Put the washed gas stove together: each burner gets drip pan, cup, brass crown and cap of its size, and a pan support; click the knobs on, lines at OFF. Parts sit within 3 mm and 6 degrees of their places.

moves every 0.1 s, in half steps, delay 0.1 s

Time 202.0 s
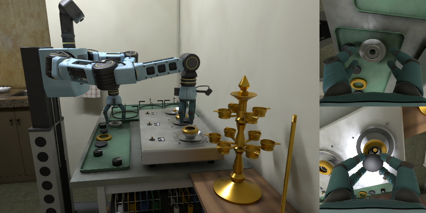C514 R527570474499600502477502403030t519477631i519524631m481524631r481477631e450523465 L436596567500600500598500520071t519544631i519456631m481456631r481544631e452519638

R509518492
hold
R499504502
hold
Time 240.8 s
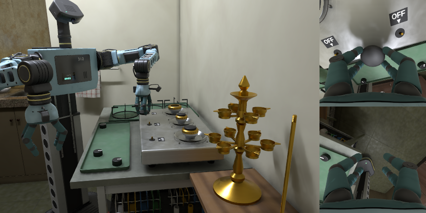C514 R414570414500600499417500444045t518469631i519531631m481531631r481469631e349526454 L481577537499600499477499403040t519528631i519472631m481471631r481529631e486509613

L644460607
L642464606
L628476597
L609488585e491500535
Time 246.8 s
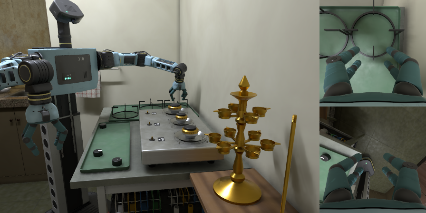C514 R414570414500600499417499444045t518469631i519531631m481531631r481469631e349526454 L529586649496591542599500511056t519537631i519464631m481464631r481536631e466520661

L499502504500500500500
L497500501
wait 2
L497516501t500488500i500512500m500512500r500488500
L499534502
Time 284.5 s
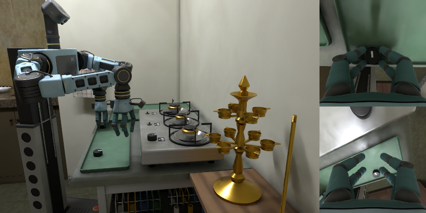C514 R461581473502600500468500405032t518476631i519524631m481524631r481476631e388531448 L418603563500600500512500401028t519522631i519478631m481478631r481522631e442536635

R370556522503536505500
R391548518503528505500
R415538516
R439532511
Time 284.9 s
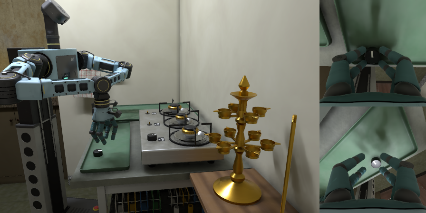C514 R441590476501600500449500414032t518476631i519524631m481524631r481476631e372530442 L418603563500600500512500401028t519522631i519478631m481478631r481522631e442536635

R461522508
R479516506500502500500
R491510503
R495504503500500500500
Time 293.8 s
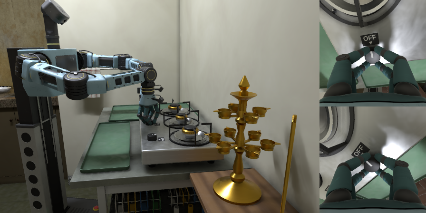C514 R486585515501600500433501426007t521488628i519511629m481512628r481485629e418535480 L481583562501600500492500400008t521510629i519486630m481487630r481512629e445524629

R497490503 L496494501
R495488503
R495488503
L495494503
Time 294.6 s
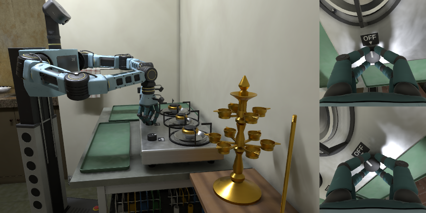C514 R486584515500600500433500426008t521488629i519512629m481512629r481485629e418535479 L481583562500600500492500400008t520510629i519486630m481487630r481512629e444524630

R495494503500466500500
hold
hold
hold
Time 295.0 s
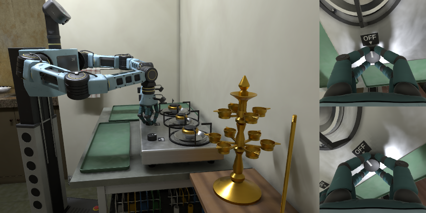C514 R486584515499600500445500417007t521489628i519512630m481512629r481484630e418534479 L481583562500600500492500400008t520510629i519486630m481487630r481512629e444524630

hold
hold
Rt498514493i500473484m500475486r500528485 L496496501t499489495i500518492m500518492r500484492
Rt499499499i500492495m500493496r500510495 Lt500499500i500500501m500501500r500499500
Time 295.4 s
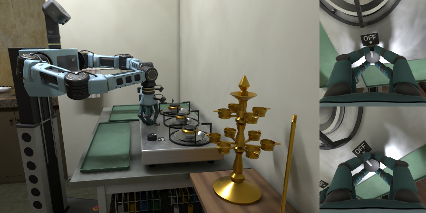C514 R486584515499600500445500416007t521488629i519512630m481512629r481485629e418534479 L481583562500600500492500400008t520510629i519486630m481487630r481512629e445524630

R497482503t499481502i500517501m500517502r500486501 L495484503t500502500i500498500m500498500r500502500
R492466504t499475502i500525501m500525502r500478501 L494468504t500504500i500497500m500497500r500504500
R475452504t499474502i500527501m500527502r500476501 L485454518t499512500i500490499m500490499r500511500
R451448501t498488501i500517501m500516501r500485501 L473450537t498525501i500478500m500478500r500523501
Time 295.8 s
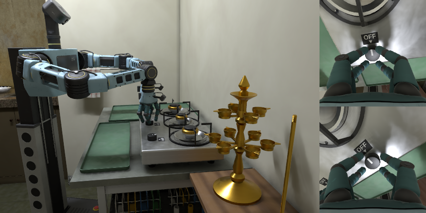C514 R485581516500600500446500416044t520468631i519528631m481528631r481471631e418534479 L481580562500600500492500400015t521514629i519483630m481484630r481516629e445523630

R422442499t498497500i500506500m500506500r500495500 L457446560i500481500
R396436501e459484432 L444440580i500488501r500514501
R377430501t500501500e454462424 L433436594t499505500i500495500m500494500
R368430503e449452424 L429434599
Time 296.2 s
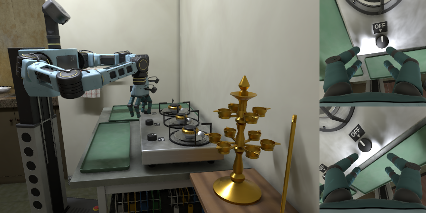C514 R474572516501600500446501416061t518461631i519539631m481539631r481462631e414532472 L475572571500600500492500400057t519537631i519464631m481464631r481536631e443519639

R377438501e455452439 L434440592
R394448501e459456451 L442452580i500499500
R418464500e471464467 L456466561
R439478499 L468480546
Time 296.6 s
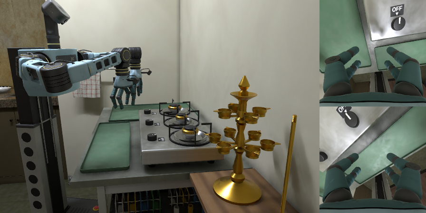C514 R456562516502600500446501416061t519462631i519538631m481538631r481462631e407525460 L465563585501600499492499400059t518538631i519462631m481463631r481537631e438516655

R460490499 L480492529
R477500499 L488500517
hold
hold
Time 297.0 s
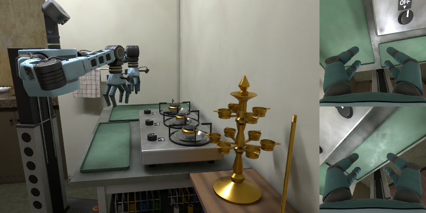C514 R450561516500600500446500416061t519462631i519538631m481538631r481462631e404522457 L462561589500600500492500400059t518538631i519462631m481463631r481537631e435515660

hold
R497500501
hold
hold
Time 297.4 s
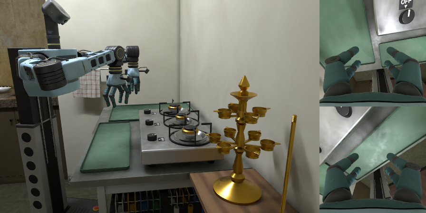C514 R450561516500600500446500416061t519462631i519538631m481538631r481462631e403522457 L462562590500600500492500400059t518538631i519462631m481463631r481537631e435516661

hold
hold
hold
hold
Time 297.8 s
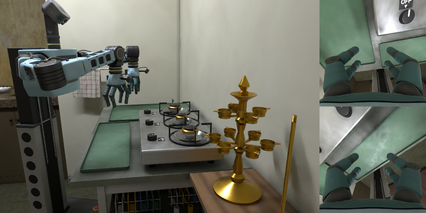C514 R450561516500600500446500416061t519462631i519538631m481538631r481462631e403522457 L462562590500600500492500400059t518538631i519462631m481463631r481537631e435516661

done
